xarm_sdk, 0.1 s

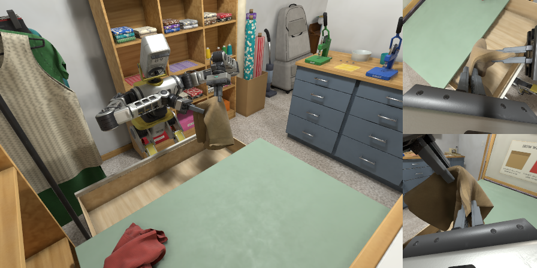R 471 29 996, 83 51 -23, 56 -75 35, 9. L 494 110 1035, 44 -44 -78, -87 -42 -26, 8. Base. Camera 1253 -518 1523, -68 46 -57, 60 80 -7
right.set_servo_cartesian([470.5, 28.5, 996.0, 123.3, -64.9, 91.1])
right.set_gripper_position(68)
left.set_servo_cartesian([493.5, 109.7, 1035.0, -161.6, -34.5, -75.0])
left.set_gripper_position(58)
base.move(0.0, 0.0, 0.0)

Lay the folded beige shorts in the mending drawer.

right.set_servo_cartesian([470.4, 28.5, 996.2, 123.1, -64.9, 91.3])
right.set_gripper_position(59)
left.set_servo_cartesian([493.3, 109.8, 1035.7, -161.6, -34.7, -74.9])
left.set_gripper_position(36)
